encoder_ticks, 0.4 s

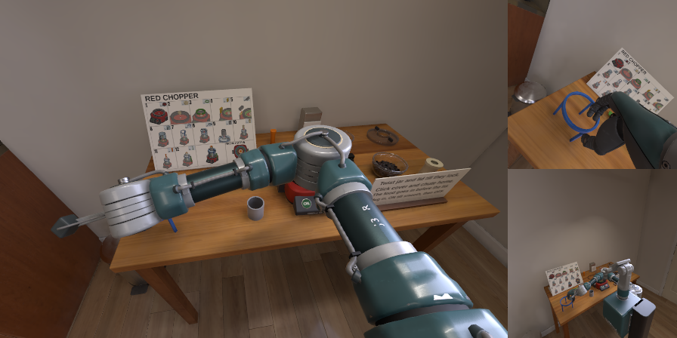R joints 90 5 -93 109 42 -88 91, 475 192 136, 17 5 -98, 95 25 18, 32, tips 15 23 124, 24 70 125, 6 70 125, -10 40 66, -21 39 59. Torso joints 684. Base. Camera 137 -12 553, 74 -11 -67, -15 -99 0
3072,2101,995,3283,2524,1052,3085,32,15,23,124,24,70,125,6,70,125,-10,40,66,-21,39,59,684,0,0,2048

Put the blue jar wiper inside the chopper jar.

3063,2074,992,3259,2512,1058,3084,32,15,23,125,24,71,125,6,71,125,-10,40,66,-21,39,59,684,0,0,2048
